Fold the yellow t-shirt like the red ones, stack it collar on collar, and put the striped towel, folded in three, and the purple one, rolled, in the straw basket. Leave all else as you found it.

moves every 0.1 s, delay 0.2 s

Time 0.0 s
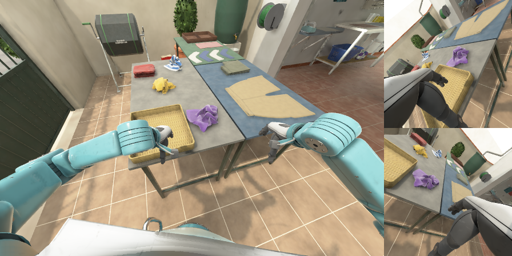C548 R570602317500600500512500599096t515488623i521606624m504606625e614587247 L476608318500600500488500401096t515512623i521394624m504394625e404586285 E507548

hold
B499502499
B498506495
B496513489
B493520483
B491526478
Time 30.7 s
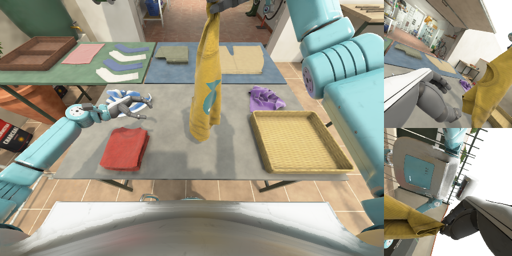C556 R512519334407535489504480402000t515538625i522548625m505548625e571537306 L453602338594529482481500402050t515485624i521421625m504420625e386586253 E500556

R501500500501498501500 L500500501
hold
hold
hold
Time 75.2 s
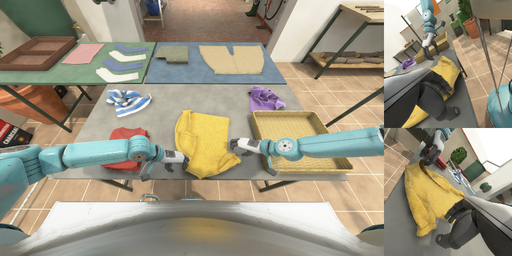C556 R557646313493599515418486556041t515519624i521575625m504574626e622547274 L484646291506599484405500468041t515481624i521426625m504425626e392579272 E500556

R502486499 L477477509502495500500
R501495499 L484486506
hold
hold
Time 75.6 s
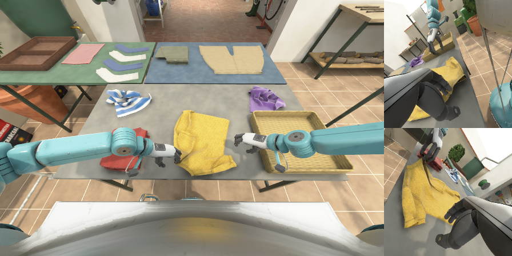C556 R559637312495599512420489559041t515519624i521575625m504574626e625539271 L475636294505599487407500462041t515481624i521425625m504426626e384571269 E500556

R500500500 L500501500500500501500
hold
L500500500
hold
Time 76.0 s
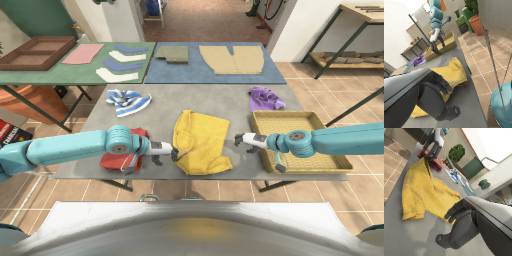C556 R559637312495599512420489559041t515519624i521575625m504574626e625539270 L474634295505599487408500461041t515481624i521425625m504426626e383570268 E500556

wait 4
L502503499
L504507497
L507513494
L510517492
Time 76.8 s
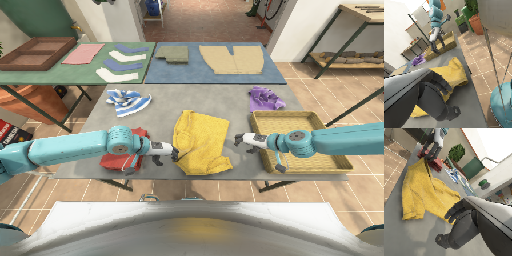C556 R559637312495599512420489559041t515519624i521575625m504574626e625539270 L474635295505599487408500461041t515481624i521425625m504426626e383570269 E500556

L511520490
L511519491
L508515493
L505509495
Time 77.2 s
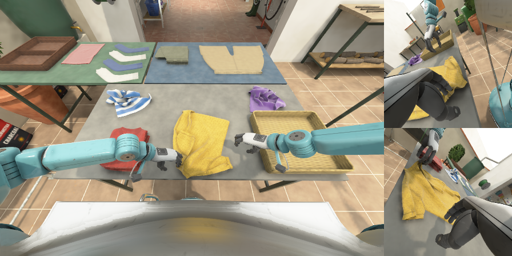C556 R559637312495599512420489559041t515519624i521575625m504574626e625539270 L478643291505599487408499461041t515481624i521425625m504426626e386575268 E500556

L502505498
hold
hold
hold
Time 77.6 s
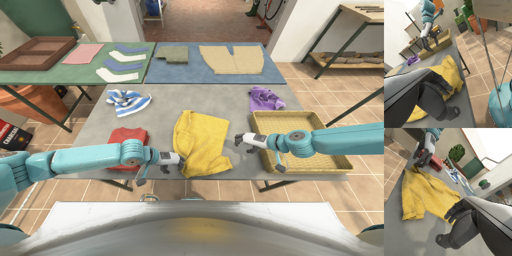C556 R559637312495599512420489559041t515519624i521575625m504574626e625539270 L480646290505599487408500461041t515481624i521425625m504426626e389579268 E500556

Li500484500m500507499
Li499488501
Li499489501
Li500495501m500502500
Li500495500
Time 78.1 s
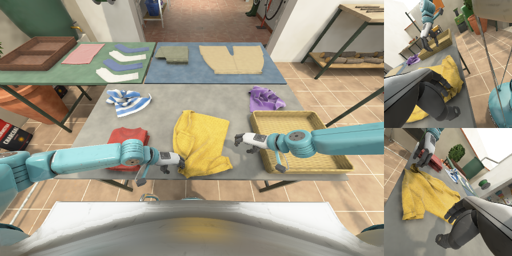C556 R559637312495599512420489559041t515519624i521575625m504574626e625539270 L480646290505599487408500461044t515481624i521413626m504431625e389579268 E500556

Li500494500
Li500494500
Li500495500
Li500494499
Li501493498
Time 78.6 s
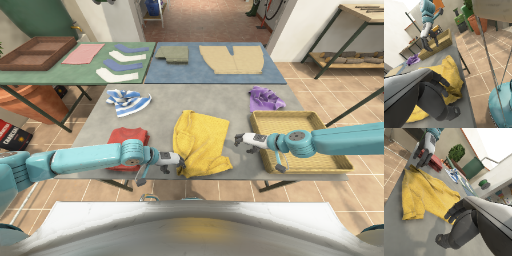C556 R559637312495599512420489559041t515519624i521575625m504574626e625539270 L480646290505599487408500461048t515481624i521405627m504432625e389579268 E500556

hold
hold
Li500498500
hold
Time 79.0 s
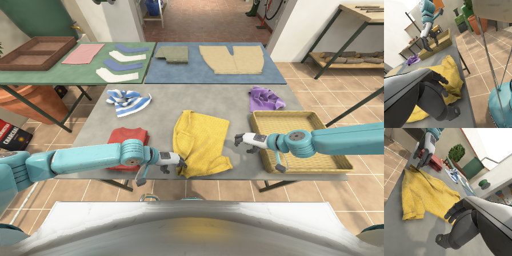C556 R559637312495599512420489559041t515519624i521575625m504574626e625539270 L480646290505599487408500461051t515481624i521398625m504432625e389579268 E500556

hold
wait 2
L500496501501499500500i500507500m500493500
L499491504i500513500
L497484508502498501500i500513500
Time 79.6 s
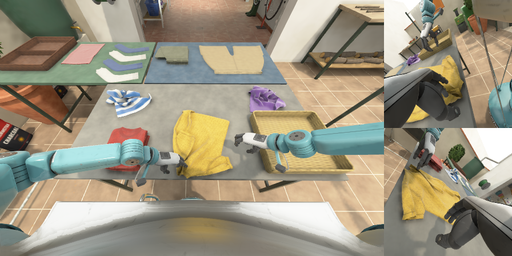C556 R559637312495599512420489559041t515519624i521575625m504574626e625539270 L480646290505599487408500461052t515481624i521396625m504432625e389579268 E500556

L495478513503497501500i500511500
L493475519504496501500i500512500e494486506
L492474525504495501500t500502500i500513500
L492477530503494502500i500512500
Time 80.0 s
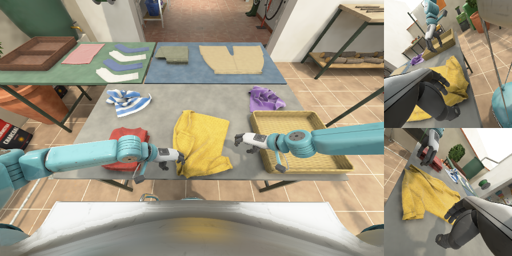C556 R559637312495599512420489559041t515519624i521575625m504574626e625539270 L479640293505599490409500459048t515481624i521411625m504426625e387577268 E500556

L491480534503493502500t501492499i500502500m500503499
L491484537503493502500t500499500i500501500m500501500
L491486538503493502500t501497500i500503500m500501500
L492488533503494502500t500503501i500503500m500499501
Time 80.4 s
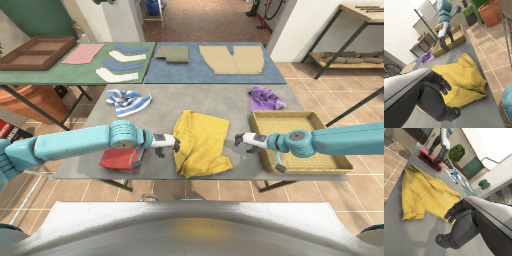C556 R559637312495599512420489559041t515519624i521575625m504574626e625539270 L475630305503600495413500451042t515482624i521424625m504426625e386571272 E500556

L494489528503495501500t500502500
L496492520502496501500m500499500
L497495512
L498499505
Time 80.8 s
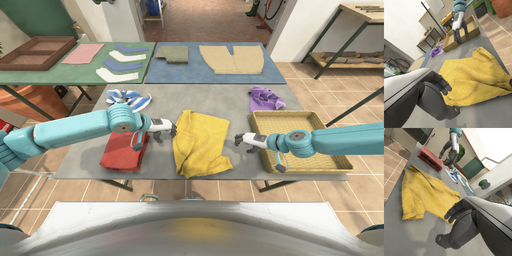C556 R559637312495599512420489559041t515519624i521575625m504574626e625539270 L472625320501600499418500443039t515480625i521426625m504426626e387568275 E500556

L499500502
L500500500501499500500
hold
L500500500500500500500
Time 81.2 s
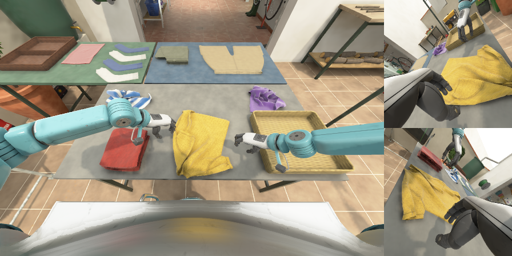C556 R559637312495599512420489559041t515519624i521575625m504574626e625539270 L471624323500600500419500442040t515481624i521426625m504426625e387567276 E500556

R499500500
R495499499499499502500
R487496496499497504500
R478493493499495507500
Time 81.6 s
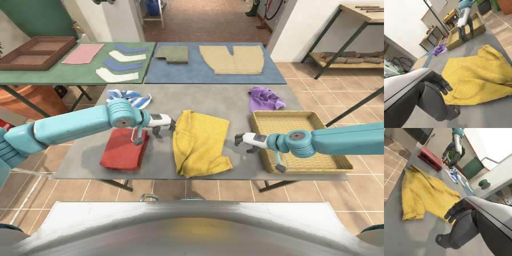C556 R559637312495599512420489559041t515519624i521575625m504574626e625539270 L471623323500600501419501441040t515481624i521426625m504426625e387568276 E500556

R469491489497493510500
R463488484496491513500
R459485479495489514500
R459483475494487514500
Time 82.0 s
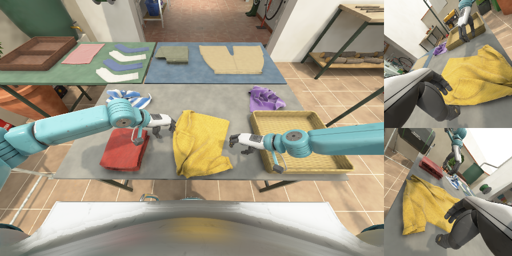C556 R550634309485598509418482554041t515519624i521575625m504574626e625541271 L471623323500600501419501442040t515481624i521426625m504426625e387568276 E500556

R459481470492486513500e497517500
R462481467492485511500
R466482463491484509500e498523496
R474485465491485505500e499525493
